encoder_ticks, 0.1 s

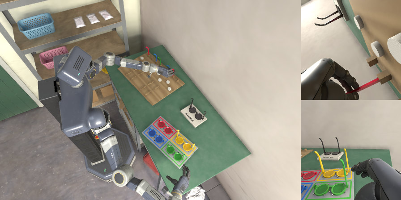R joints 79 70 -53 26 116 -102 -49, 411 -557 117, 8 75 -66, 96 12 24, 96, tips 15 -12 123, 21 106 124, 4 106 125, -13 107 122, -28 104 102. L joints 44 64 -91 67 -19 3 3, 737 189 97, 96 16 -22, -17 99 0, 2, tips 15 -37 125, 24 -54 126, 6 -55 125, -10 -40 64, -21 -40 58. Torso joints 576. Base. Camera 176 -744 1274, 20 52 -83, 93 -36 0
2946,2846,1440,2341,3363,886,1491,96,15,-12,123,21,106,124,4,106,125,-13,107,122,-28,104,102,2549,2777,1018,2809,1830,2082,2079,2,15,-37,125,24,-54,126,6,-55,125,-10,-40,64,-21,-40,58,576,0,0,2048

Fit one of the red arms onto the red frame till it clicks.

2946,2846,1440,2341,3363,886,1492,96,15,-12,123,21,106,124,4,106,125,-13,107,122,-28,104,102,2548,2777,1018,2808,1830,2083,2079,0,16,-42,124,23,-51,125,6,-54,125,-10,-40,63,-21,-40,58,576,0,0,2048
